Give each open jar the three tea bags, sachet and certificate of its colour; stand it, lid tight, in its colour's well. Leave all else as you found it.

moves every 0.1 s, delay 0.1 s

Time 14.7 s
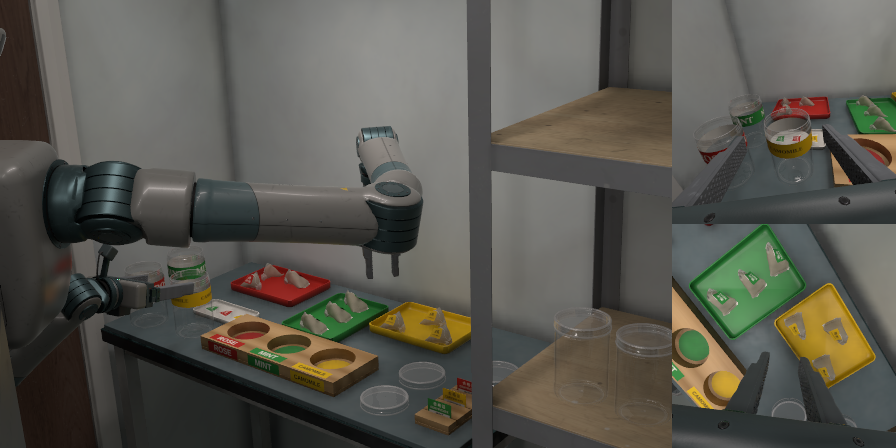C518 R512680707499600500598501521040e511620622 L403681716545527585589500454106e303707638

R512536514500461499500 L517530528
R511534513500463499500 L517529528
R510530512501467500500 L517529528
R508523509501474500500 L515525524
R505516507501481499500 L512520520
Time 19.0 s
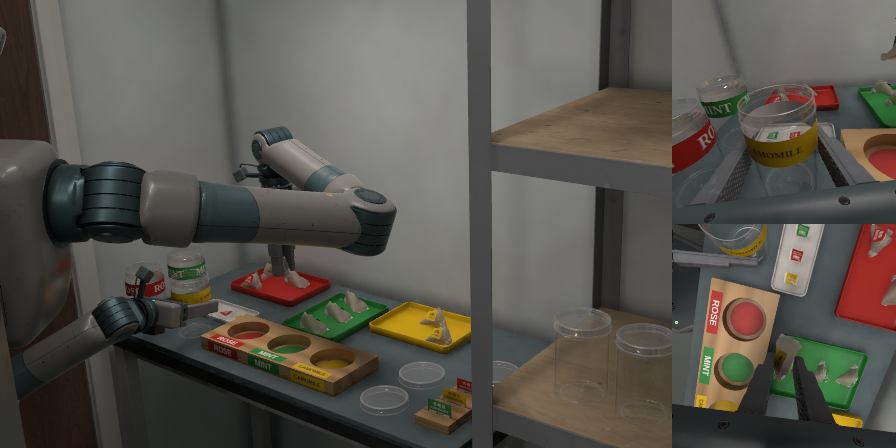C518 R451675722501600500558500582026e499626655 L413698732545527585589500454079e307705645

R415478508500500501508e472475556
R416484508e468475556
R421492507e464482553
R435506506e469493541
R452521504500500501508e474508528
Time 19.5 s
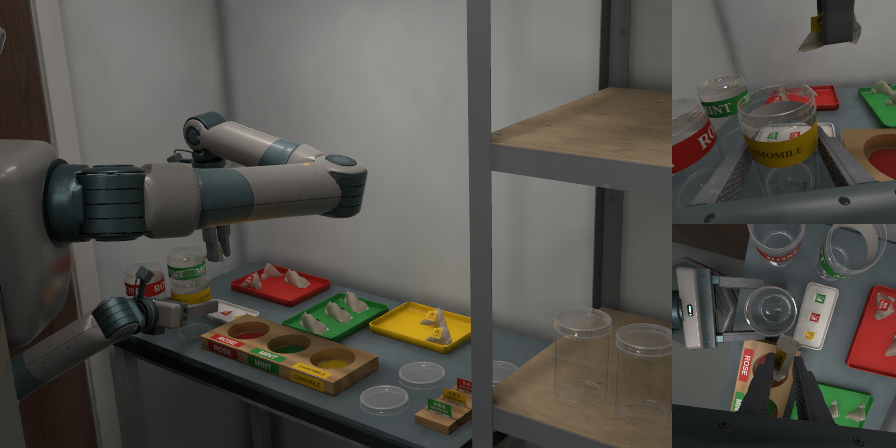C518 R419670725501600500558500582025e486617677 L413698732545527585589500454079e307705645

R471536502
R485546500
R493552500
R497555500
R497557500
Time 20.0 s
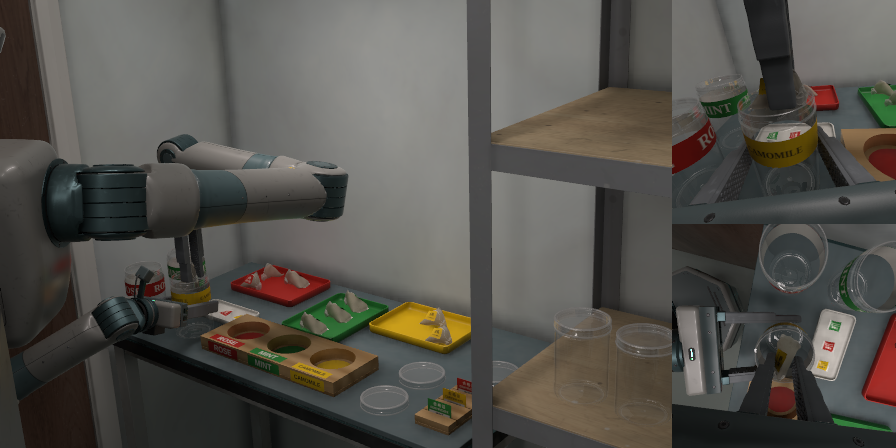C518 R412688726500600499558501582024e482626679 L413698732545527585589500453079e307705645

R497556500 L499499500
R496548501
R495537502
R495523502
hold
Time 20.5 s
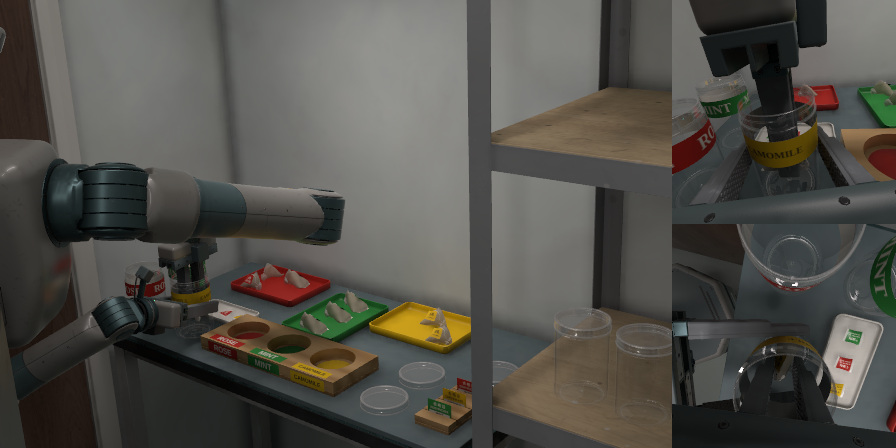C518 R411705726500600499558501582024e479636677 L413698732545527585588500453079e307705645

hold
hold
hold
hold
R499499499500500499510
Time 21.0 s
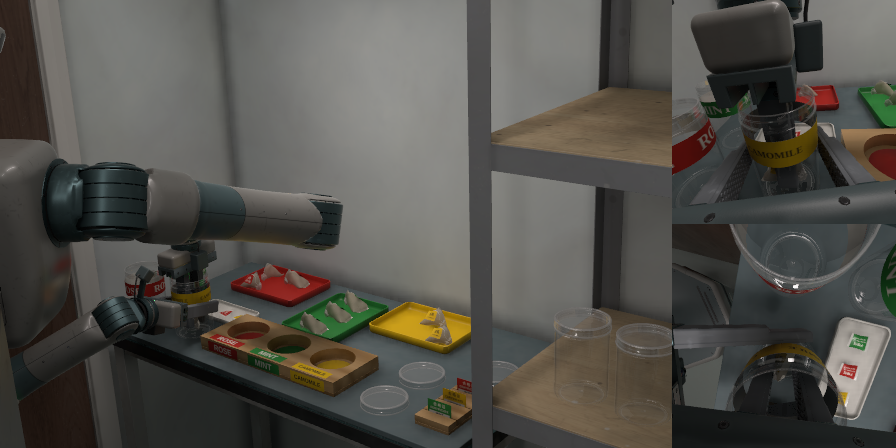C518 R410707727500600500558500582024e479637677 L413698732545527585589500453079e307705645

R499499499500500499509
hold
hold
R499492499
R499479499
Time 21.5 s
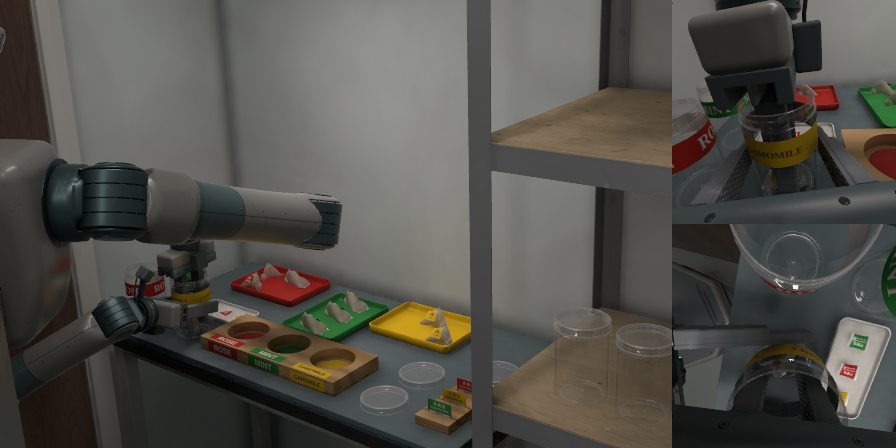C518 R410707727500600500558500582033e479637678 L413698732545527585588500453079e307705645

R499461500e504478506
R499442500
R501429499
R503422498
R512428495
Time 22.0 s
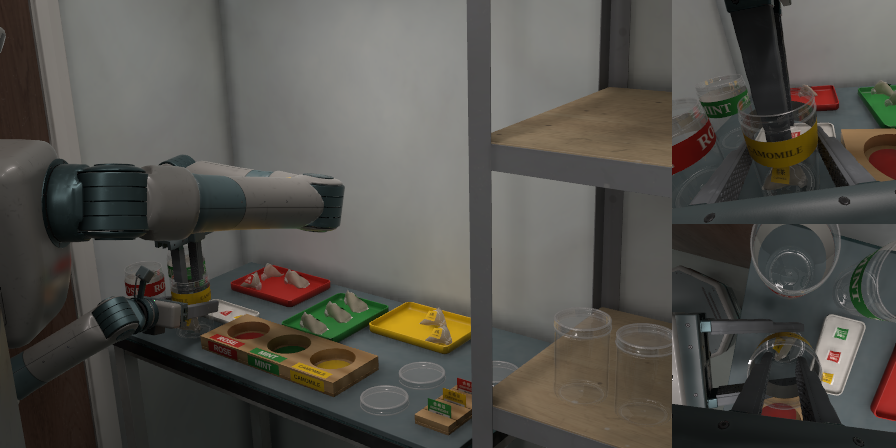C518 R411682727500600500558500582033e481625680 L413698732545527585589500453079e307705645

R526442492
R545463487499500500508
R562482483
R574497479
R579507478500500500500
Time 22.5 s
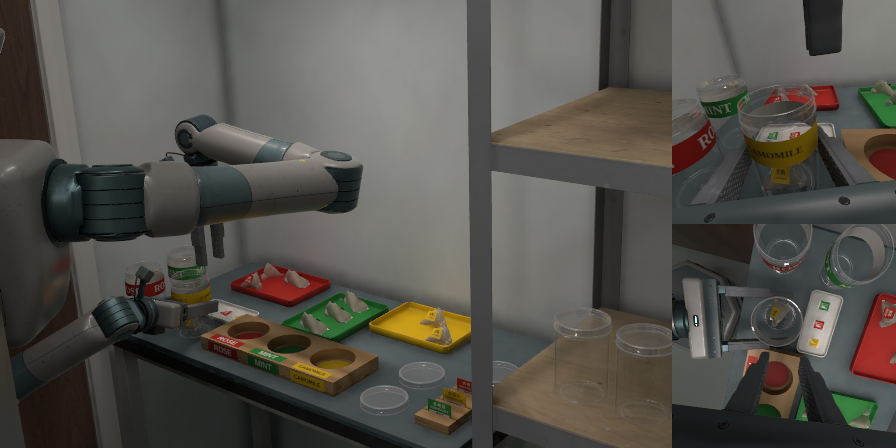C518 R432671722500600500558500582041e493617669 L413698732545527585588500453079e307705646

R580513477
R580517478e533492436
R580518478e528491438
R580519478
R580519477
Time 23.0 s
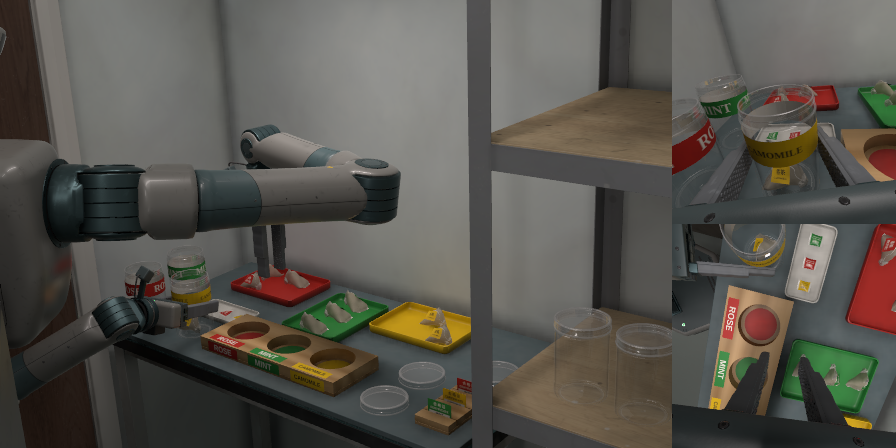C518 R462678715499600499557501582041e507614643 L413698732545527585589500453079e307705645

R581519478
R581519478
R581519478
R581519478
R581519477
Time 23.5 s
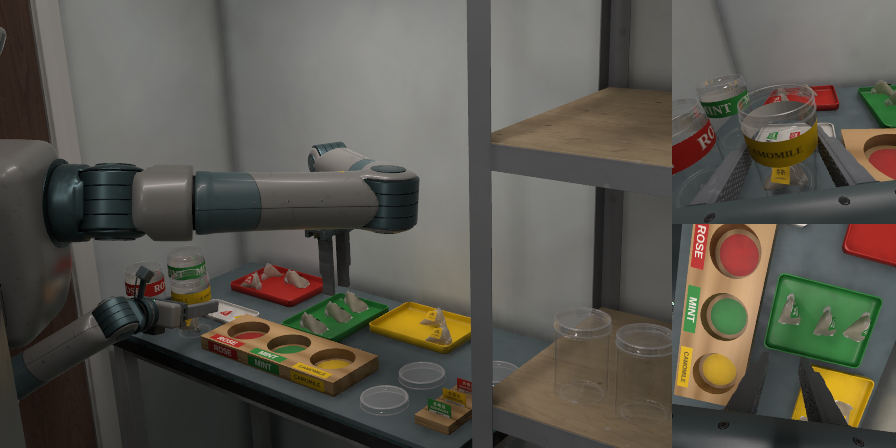C518 R498687706499600499557501582041e512612624 L413698732545527585588500453079e307705646

R581518477
R581518477
R578518478
R575517480
R564515483
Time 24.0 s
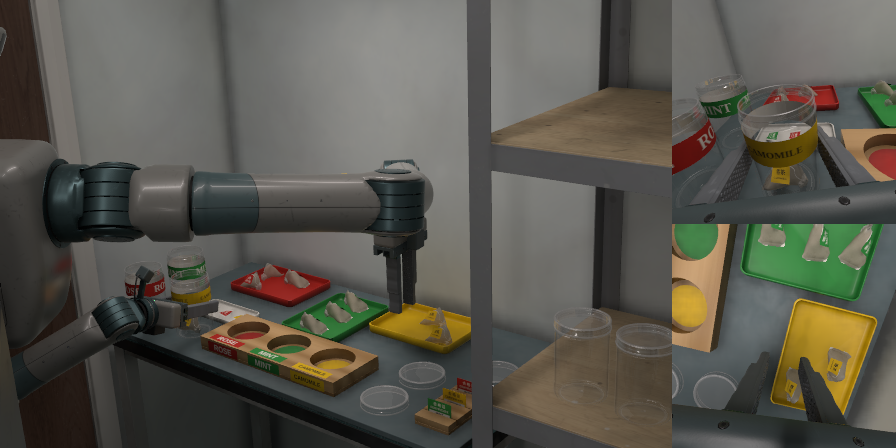C518 R530695698499600499557501582041e513611616 L413698732545527585588500453079e307705646

R550511486
R532507490
R517503495
hold
hold
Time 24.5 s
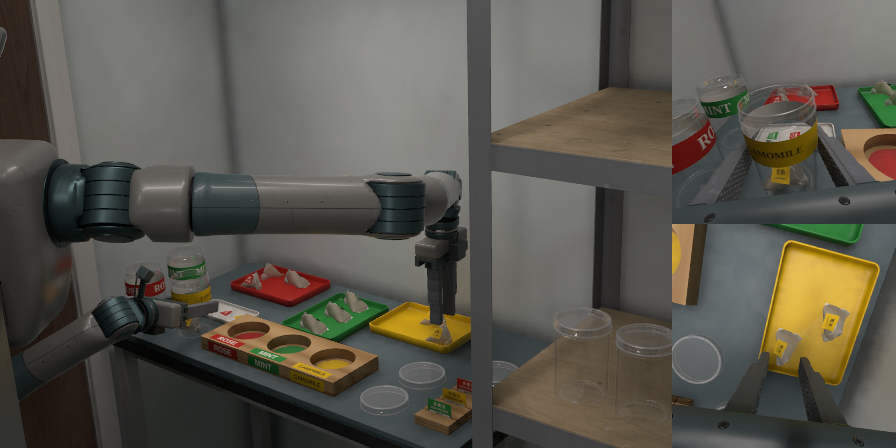C518 R541698695500600500557500582041e513612617 L413698732545527585588500453079e307705646

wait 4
R498498500
hold
hold
hold
R498511499500501500500
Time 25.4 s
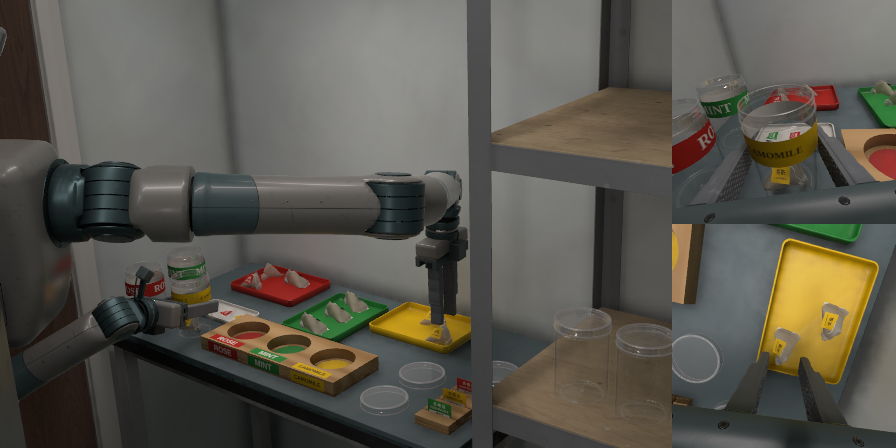C518 R541698695500600500558500582041e513612617 L413698732545527585589500453079e307705646

R498523499500502500500e499506509
R497532499
R498531499500502500500
R498522499
R499513499501501500497
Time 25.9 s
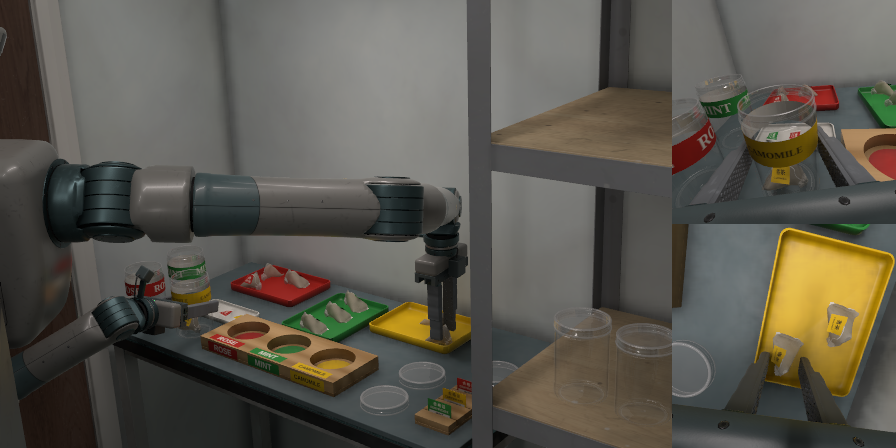C518 R540708695500600499559501580041e512614619 L413698732545527585588500453079e307705646

R499505499501501500496
R499502500501500500497
R499500499500500499500
R498499499500500499497
hold
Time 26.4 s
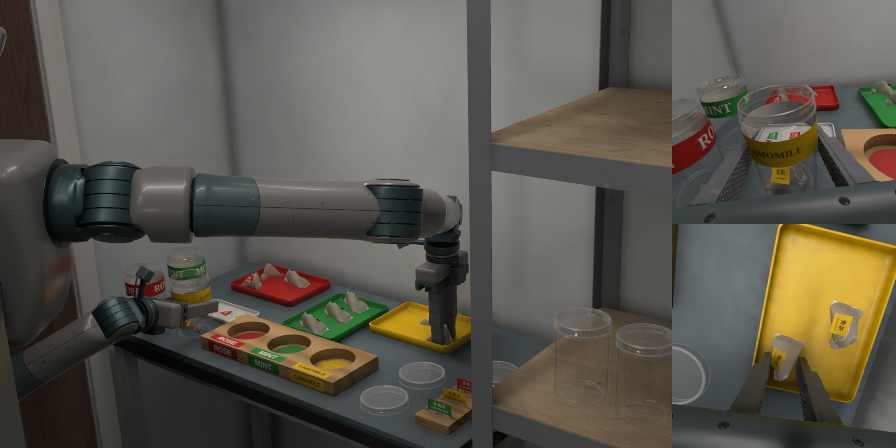C518 R540710695500600500560500580033e512615619 L413698732545527585589500453079e307705646

R499499499500500500497
hold
hold
R498486500500500500497
R494473501
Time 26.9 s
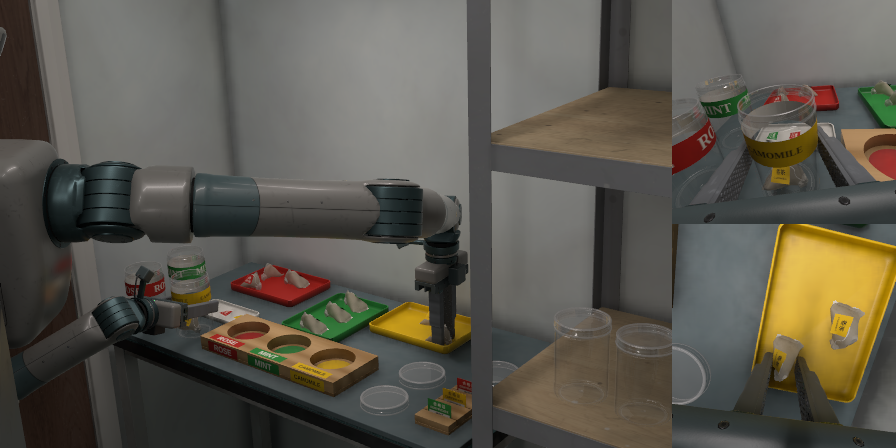C518 R540710695500600500560500580030e512615619 L413698732545527585589500453079e307705646

R481460504
R466455507
R448459512500500500497
R433467516500500500496
R424474518500500500508
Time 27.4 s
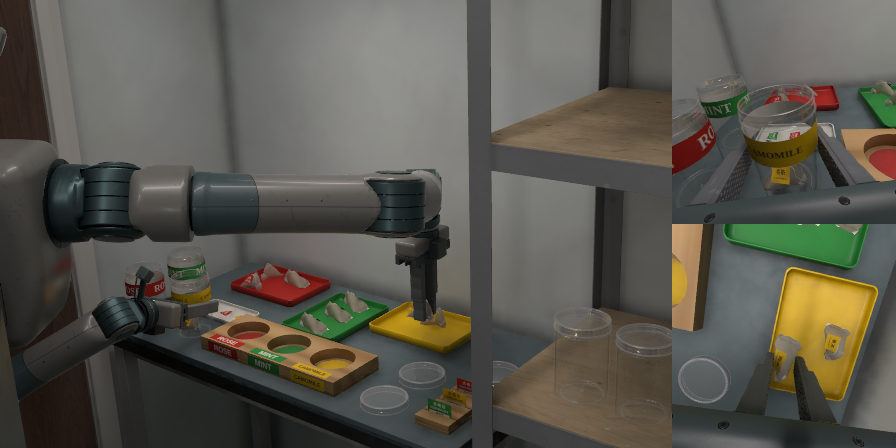C518 R523694700501600500560499580027e513610616 L413698732545527585589500454079e307705645

R420477519500500501508
R419479519e498501520
R418480519
R419479519
R418479519499500500508
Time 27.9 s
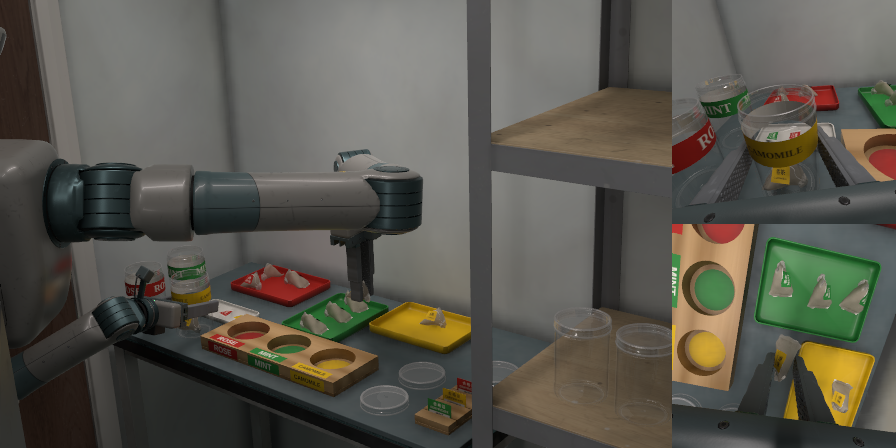C518 R491686707500600500560500580025e512611624 L413698732545527585589500454079e307704646

R419479519
R419479519
R419480519500500501500
R419480519500500501508e482507554
R418480519e478505558
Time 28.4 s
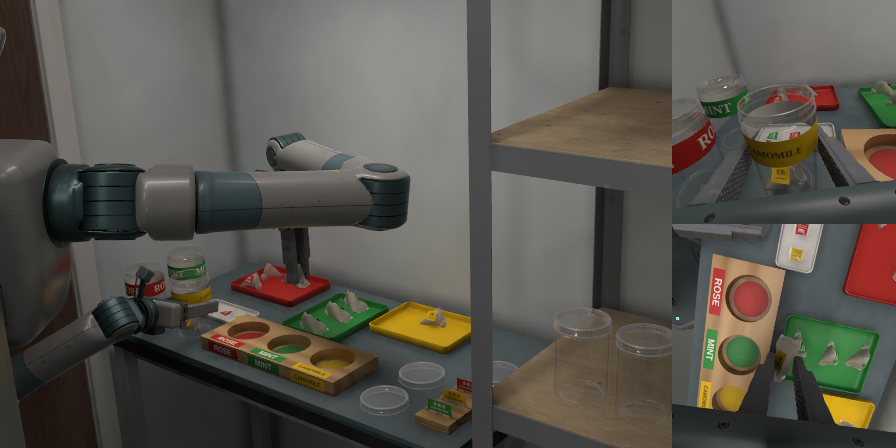C518 R462679714500600500560500580024e507615643 L413698732545527585589500454079e307704645

R419480519
R418481519
R418483519
R420487518
R425493517
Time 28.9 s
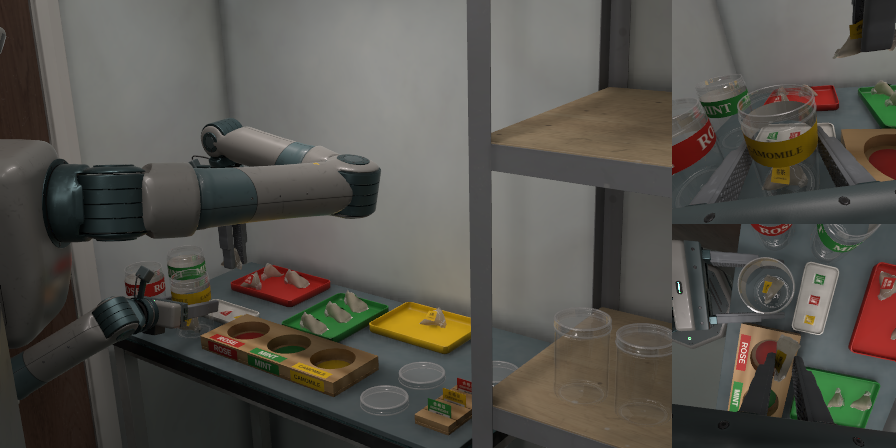C518 R430672722500600500560500580024e493617668 L413698732545527585589500454079e307705645

R438507514500500500508
R454521510
R471535506e482520515
R485543502e492521503
R493549500
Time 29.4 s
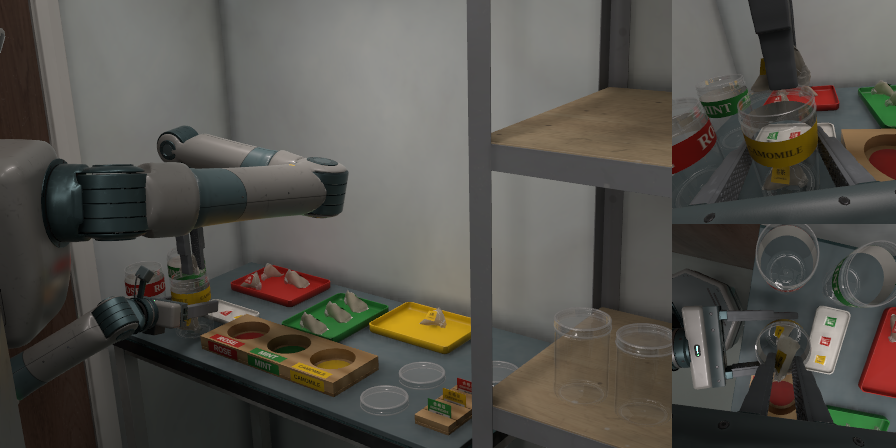C518 R412681726500600499560500580023e482623680 L413698732545527585589500454079e307705645

R496551500
R495546501
R495536502
R495522502
hold
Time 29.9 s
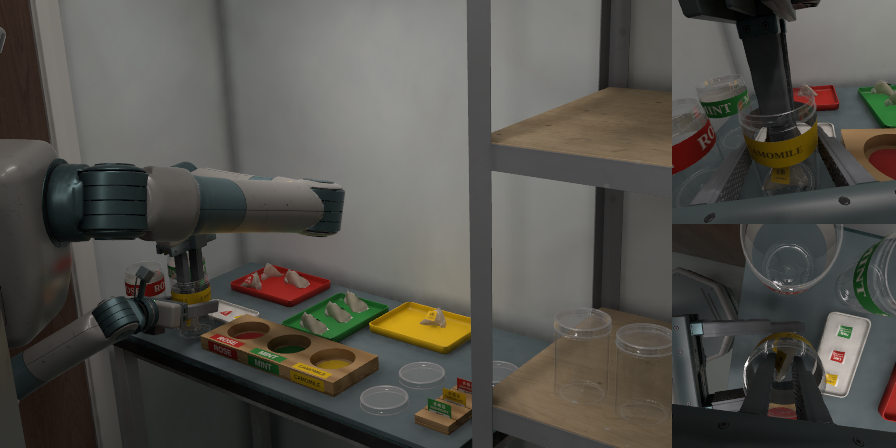C518 R410698727500600499560500580023e480631679 L413698732545527585588500453079e307705645

R498503500
hold
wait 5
R500499499
hold
hold
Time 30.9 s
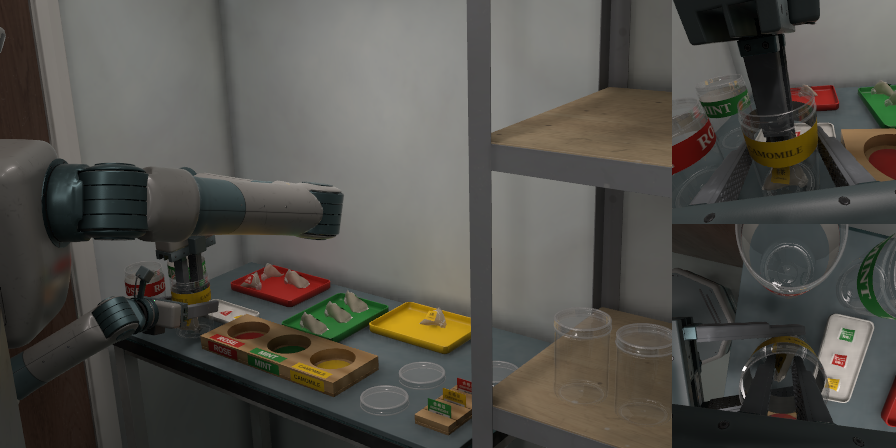C518 R411699727500600500560500580023e480632679 L413698732545527585589500453079e307705645

hold
R499499499500500500510
hold
hold
hold
R498497499
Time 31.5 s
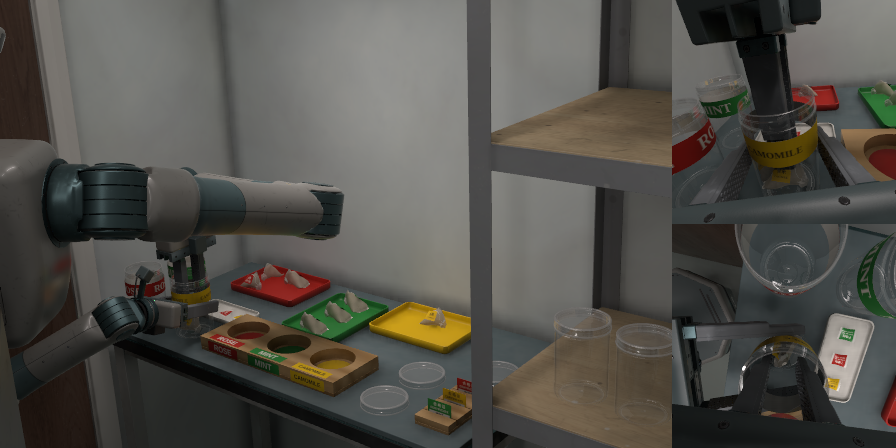C518 R411699727500600500560500580033e480632679 L413698732545527585589500453079e307705645

R498486499
R499472499
R500452499
R502438499
R512437498
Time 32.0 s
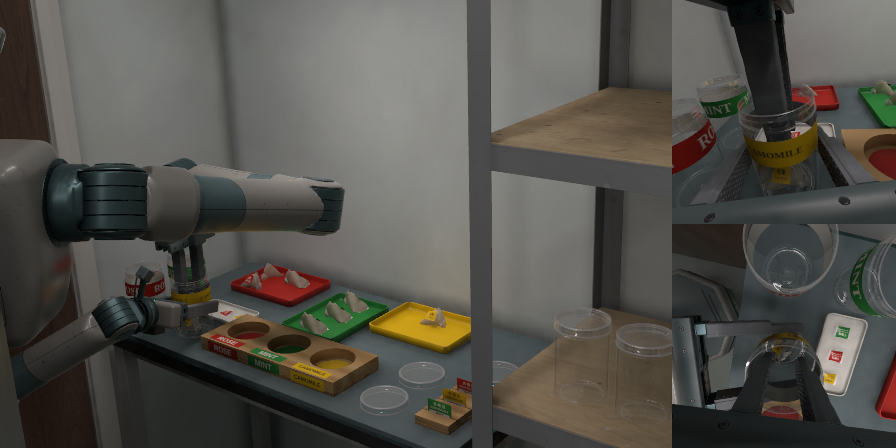C518 R411689727500600500560500580033e481626680 L413698732545527585589500453079e307705645

R526446496501500499500
R546465494
R563482492501501499508
R575497492501502499500e539490450
R581506491e537492447
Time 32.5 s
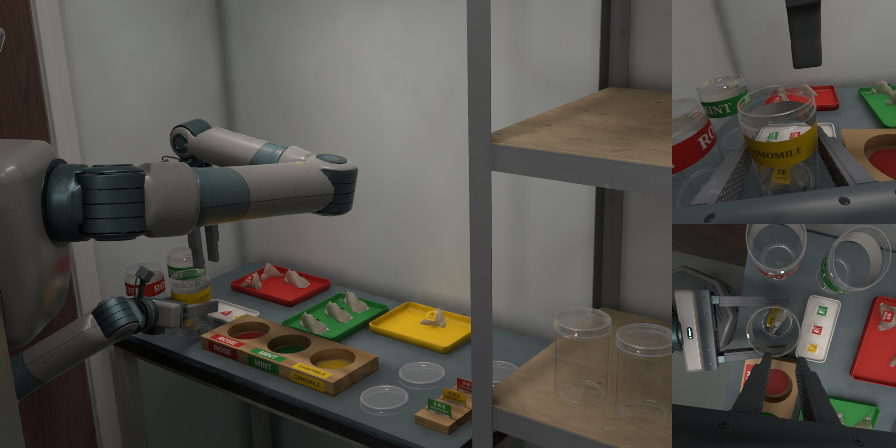C518 R426673726501600501560499580041e492618670 L413698732545527585589500453079e307704645

R583512491501502498500e534492446
R583516491
R582517491502502498500
R582517491
R583517490502502498500
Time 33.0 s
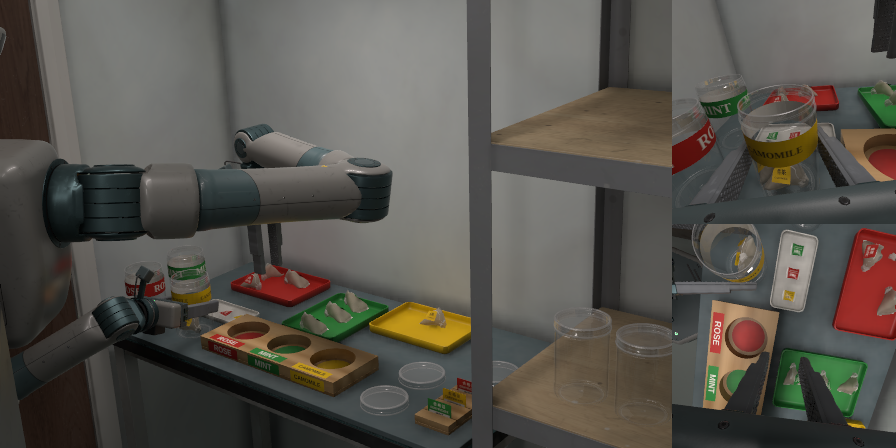C518 R463679723502600502563497578041e504616648 L413698732545527585588500453079e307705645

R583517491
R583518491501502497500
R583518491502502497500
R583518491
R583517491502501497500
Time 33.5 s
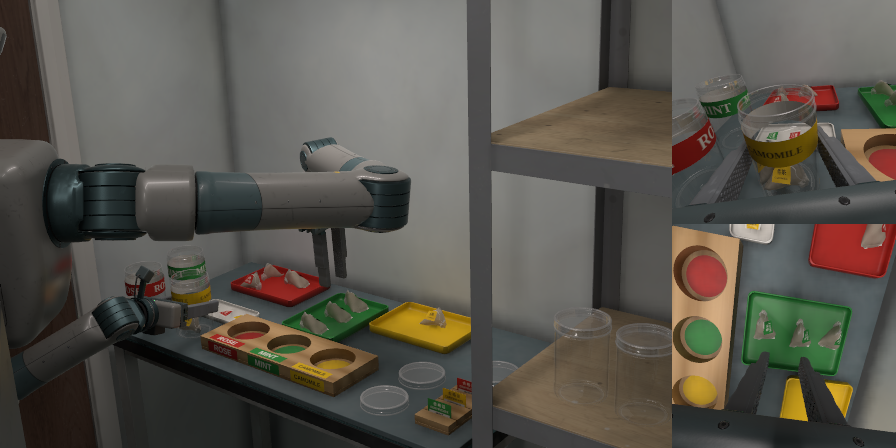C518 R496687720504600504564494576041e509615634 L413698732545527585588500453079e307705646

R583517490502501497500e504497485
R582517491502502497500
R579516491
R572514492501502498500
R558512493501501498500
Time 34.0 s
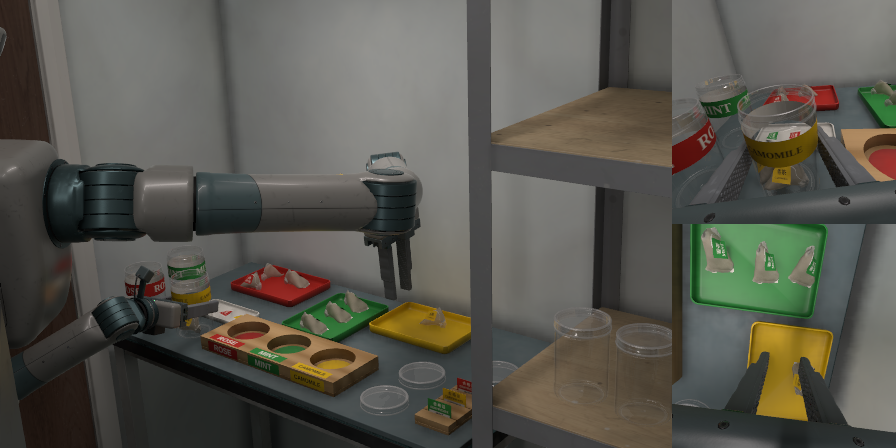C518 R526694718506600505566492575041e510615630 L413698732545527585588500453079e307705646

R542508495501501498500
R524504497
R511501499
hold
hold
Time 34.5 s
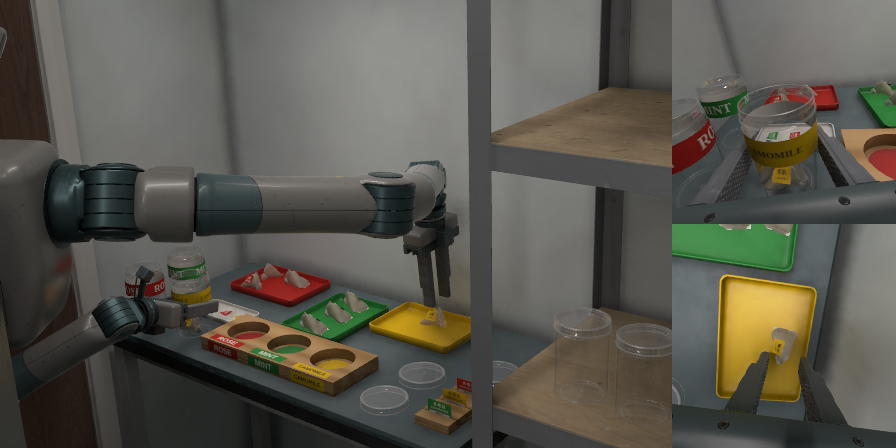C518 R540697716507600506566491574041e510616632 L413698732545527585588500453079e307705646

hold
hold
hold
R498498500
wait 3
R498511500501501500500
R498523500501502500500
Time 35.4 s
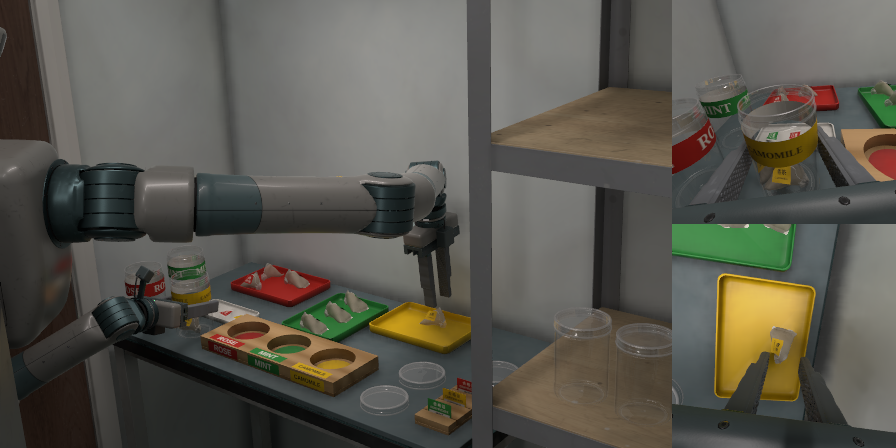C518 R540698717508600506566490574041e510616632 L413698732545527585589500453079e307705646

R498532499
R499531500500503500500
R499522499
R499512499500501500497
R499505499501500500496
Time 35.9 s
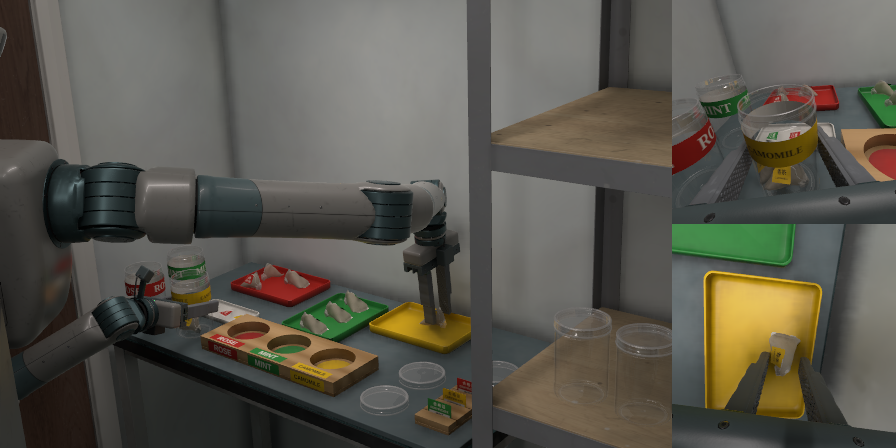C518 R540708717507600506569490572038e509620634 L413698732545527585588500453079e307705646

R498502499501500500497
hold
R499499499500500499497
hold
R499498499500500500497
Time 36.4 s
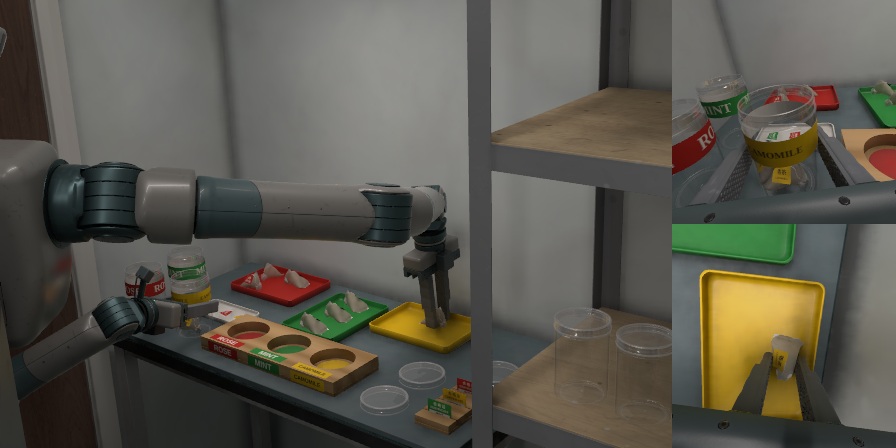C518 R540709717508599507568490572033e509621633 L413698732545527585589500453079e307705646

hold
hold
hold
R499499499500500500497
R499499499500500500496
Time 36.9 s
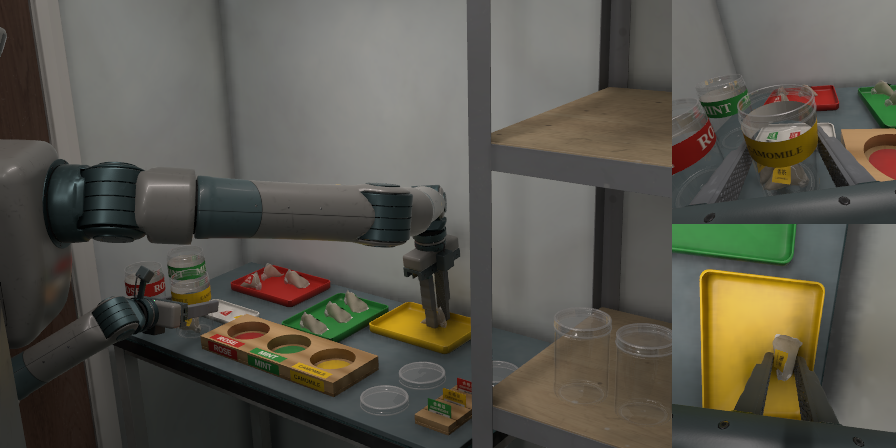C518 R540709717507599507569490572029e509621633 L413698732545527585589500453079e307705646

R499498499500500500508
R499498499500500499508
hold
hold
R499498499500500500508
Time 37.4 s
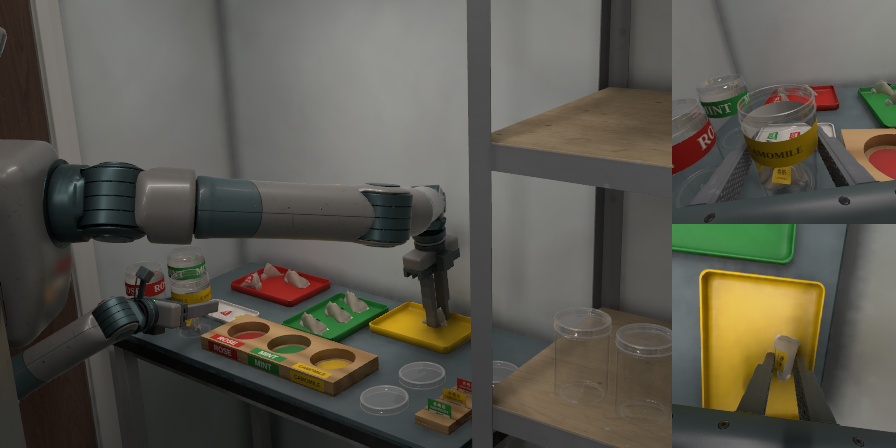C518 R540709717508599507568490572027e509621633 L413698732545527585589500453079e307705646

R498496499
R497486500
R493473500500500500508
R480461501e504484494
R463456502499500501500
R442461504
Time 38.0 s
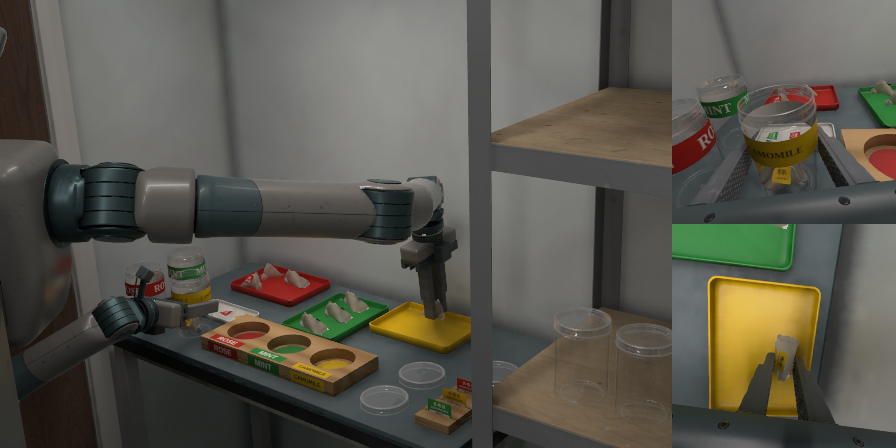C518 R535699717508599507569490572025e510616631 L413698732545527585589500453079e307704645

R428469505499500502508
R419477505499500502500
R415480506498500502500
R412481506498500502500
R412482506498500502508e495500521
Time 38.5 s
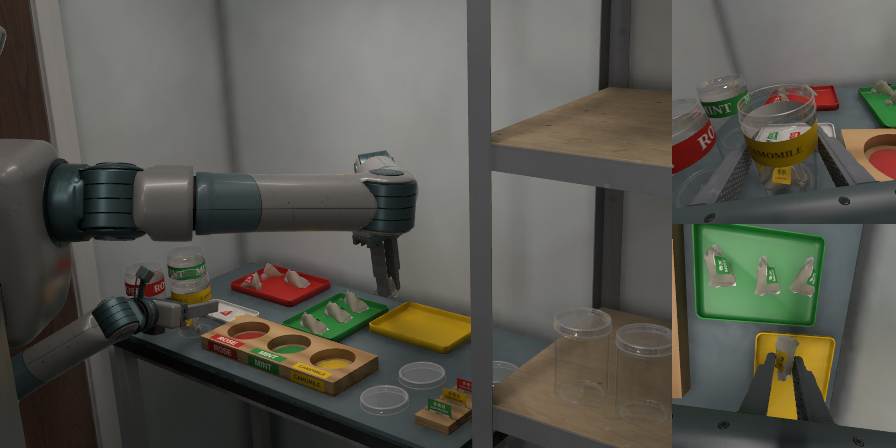C518 R508690719507600505569491572024e510615632 L413698732545527585589500454079e307704645

R412482506498500503500
R412482506
R412481506
R412481506499500502500
R413481506498500502500
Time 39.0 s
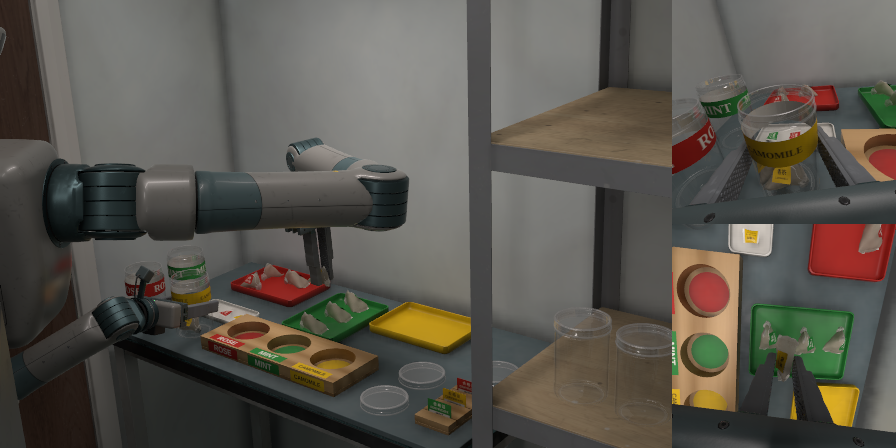C518 R473683722505600504569494572023e506616644 L413698732545527585589500454079e307704645

R413482506498500502508
R413482506498500502500e474504553
R413483505499500502500e470504554
R413485505499500502500e465504556
R415488505499500502500e461504556
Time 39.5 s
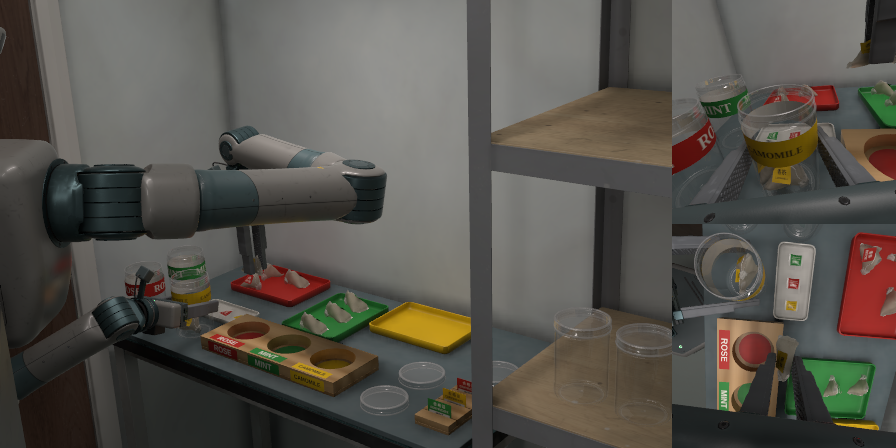C518 R439676724502600502569497572023e495618665 L413698732545527585589500454079e307704645

R424497505499500502500
R437507504
R456523502
R474535501
R486538502500500501500
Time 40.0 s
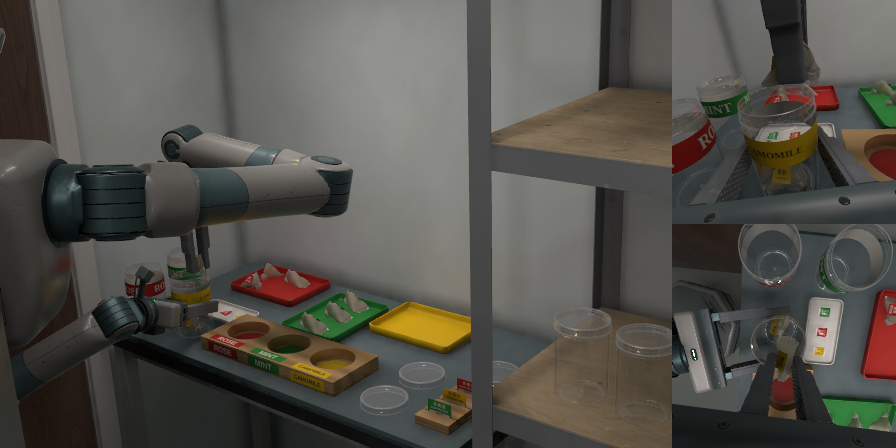C518 R412680726501600500569499572022e482623680 L413698732545527585589500453079e307705645

R492533503
R495522502
R497511501
hold
hold
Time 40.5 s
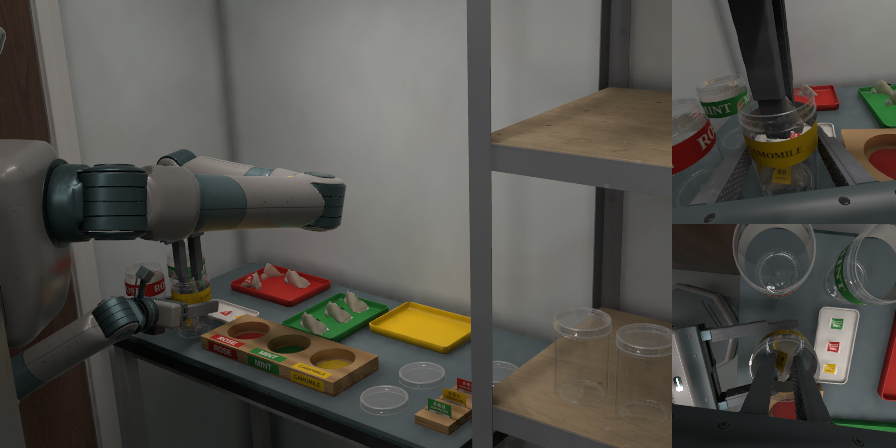C518 R411689727500600500569500572022e481628680 L413698732545527585589500453079e307705645

hold
R499499499500500500511
hold
hold
hold
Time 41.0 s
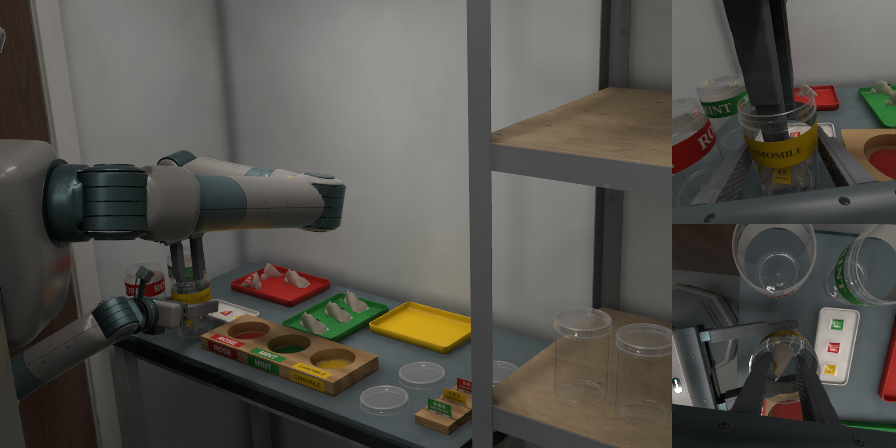C518 R411690727500600500569500572033e481628680 L413698732545527585589500453079e307705645

R499497499
R499487499
R499474500
R503460502500504500500
R510453505500510499500
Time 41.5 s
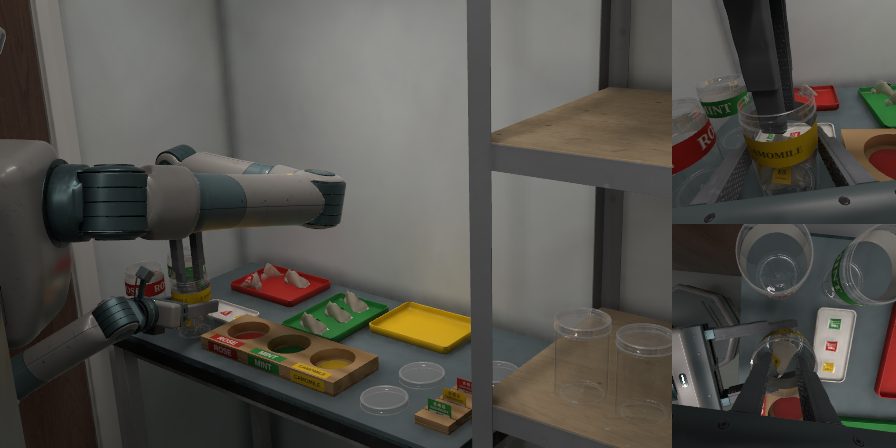C518 R411681727500600501571500571033e481625680 L413698732545527585589500453079e307705645

R520459510500520500500
R528470514500528500497
R534485517500535500500
R535497518500539500500e510495490
R532508516500542499500
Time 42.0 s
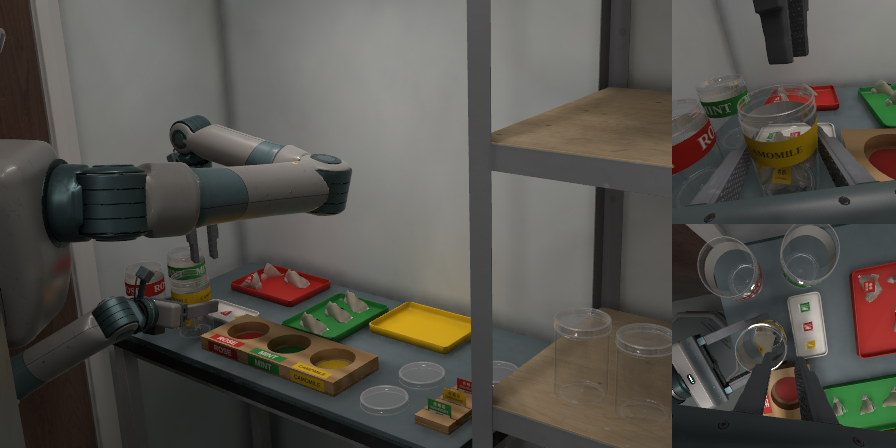C518 R423673734500600500594500535030e485619678 L413698732545527585589500453079e307705645

R528516514500542499500
R522525511500542500500
R517531508500542500500
R512537506500543500500
R508542503500542499500
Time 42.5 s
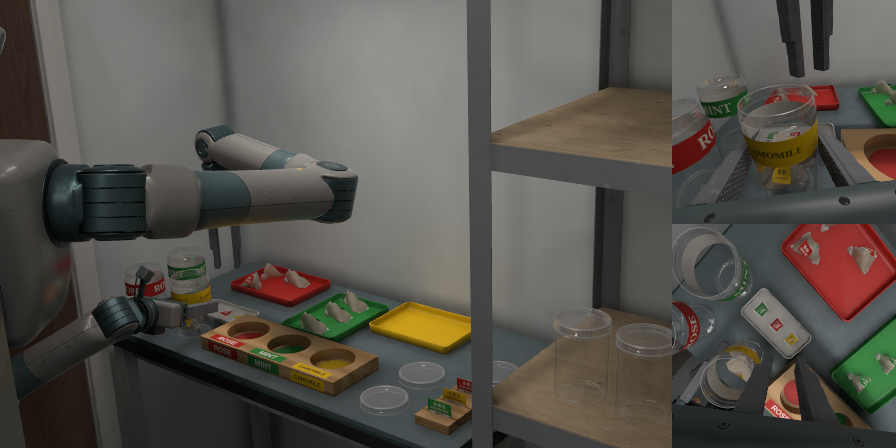C518 R431683738500600500599500483030e486624675 L413698732545527585588500453079e307705645

R505543502500540499500
R503541501501537499500
R502533501501530500500
R501524500501522500500
R500513500501513500500
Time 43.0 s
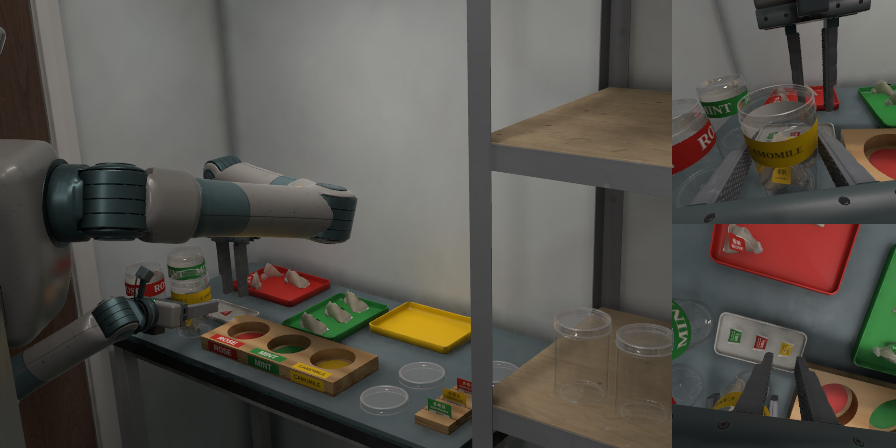C518 R433699739500600500578500438030e485633673 L413698732545527585588500453079e307705645

hold
hold
hold
hold
R499511499500499500497e498502501
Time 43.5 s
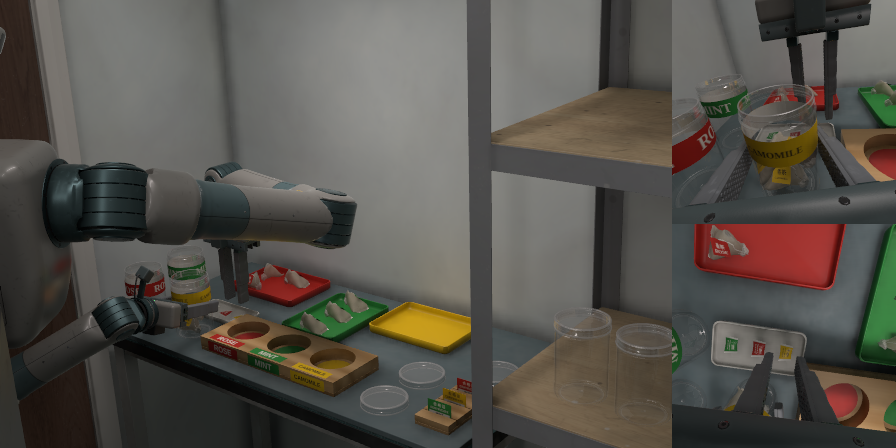C518 R433700739500600500576500435029e485634672 L413698732545527585589500453079e307705645

R499522500499498500500
R499530500499497500500
R498529500500497500500
R499521500
R499512500501499500497
